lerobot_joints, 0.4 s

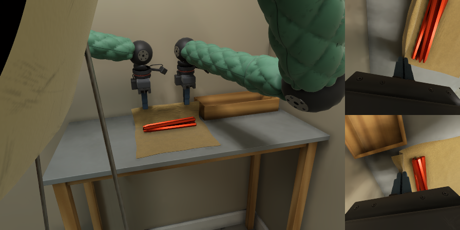R joints 26 33 -32 89 39 -91 -71, 795 -326 86, 9 1 -100, -99 -11 -9, 2. L joints 65 9 -96 76 61 -74 -10, 774 -157 87, 10 1 -99, -99 -11 -11, 2. Torso joints 945. Base. Camera -127 -214 400, 93 -5 -37, -7 -100 -5
{"right_j1.pos": 26.5, "right_j2.pos": 33.1, "right_j3.pos": -31.8, "right_j4.pos": 89.4, "right_j5.pos": 38.7, "right_j6.pos": -91.1, "right_j7.pos": -70.5, "right_grip.pos": 2, "left_j1.pos": 65.3, "left_j2.pos": 8.6, "left_j3.pos": -96.5, "left_j4.pos": 76.2, "left_j5.pos": 61.3, "left_j6.pos": -73.5, "left_j7.pos": -10.1, "left_grip.pos": 2, "t1.pos": 945.2, "forward.pos": 0.0, "left.pos": 0.0, "turn_left.pos": 0.0}

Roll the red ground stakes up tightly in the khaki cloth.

{"right_j1.pos": 15.1, "right_j2.pos": 38.1, "right_j3.pos": -28.0, "right_j4.pos": 102.2, "right_j5.pos": 33.4, "right_j6.pos": -80.0, "right_j7.pos": -66.5, "right_grip.pos": 0, "left_j1.pos": 64.7, "left_j2.pos": 10.3, "left_j3.pos": -100.8, "left_j4.pos": 87.8, "left_j5.pos": 47.4, "left_j6.pos": -75.2, "left_j7.pos": 4.1, "left_grip.pos": 0, "t1.pos": 945.2, "forward.pos": 0.0, "left.pos": 0.0, "turn_left.pos": 0.0}
